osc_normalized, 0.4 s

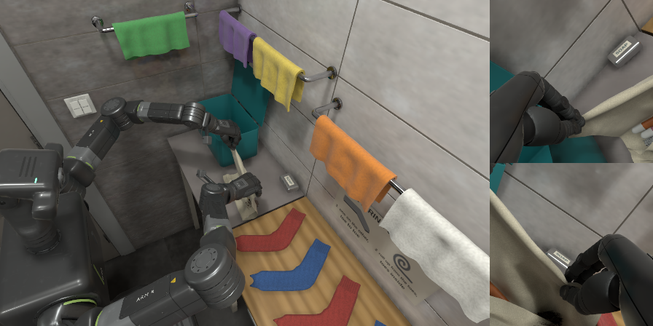R 606 79 952, 39 21 -90, 90 13 42, 0, tips 16 42 124, 20 55 125, 4 51 124, -13 48 122, -28 50 110. L 616 252 1010, 14 8 -99, -98 17 -13, 0, tips 14 -44 125, 23 -47 125, 5 -52 128, -13 -47 122, -27 -49 109. Base. Camera 310 -476 1755, 30 61 -73, 90 -44 0

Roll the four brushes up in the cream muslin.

[-0.050, 0.032, 0.045, 0.005, 0.018, 0.003, 1.00, 0.000, 0.000, 0.000, 0.000, 0.000, 0.000, 0.000, 0.000, 0.000, 0.000, 0.000, 0.000, 0.000, 0.000, 0.000, -0.049, 0.028, 0.049, -0.015, -0.020, -0.014, 1.00, 0.000, 0.000, 0.000, 0.000, 0.000, 0.000, 0.000, 0.000, 0.000, 0.000, 0.000, 0.000, 0.000, 0.000, 0.000, 0.000, 0.000, 0.000]
